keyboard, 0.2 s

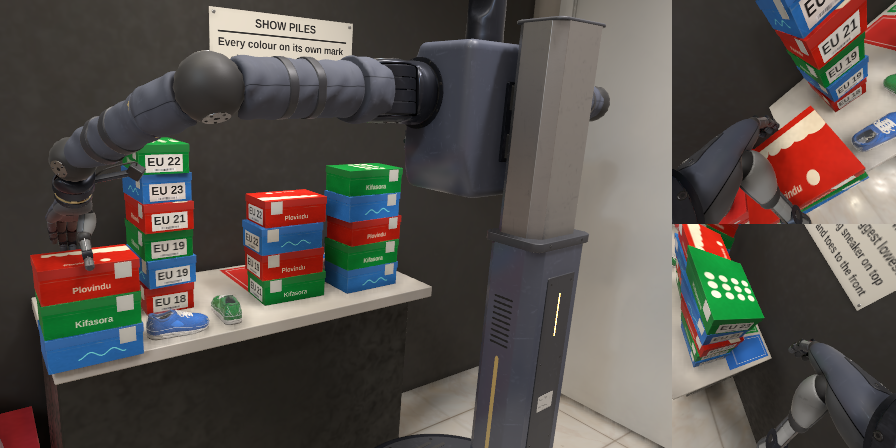R 277 142 1538, 5 99 11, -93 0 38, 96, tips 15 -25 116, 21 118 116, 4 120 117, -12 119 113, -27 112 96. L -463 318 972, 3 100 -4, 53 -5 -85, 96, tips 14 25 116, 21 -119 117, 4 -119 117, -12 -119 114, -28 -116 93. Base. Camera 508, 1 23 97, 100 -4 0

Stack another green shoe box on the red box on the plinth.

L> d6 r27 s2 k1 e1 j1
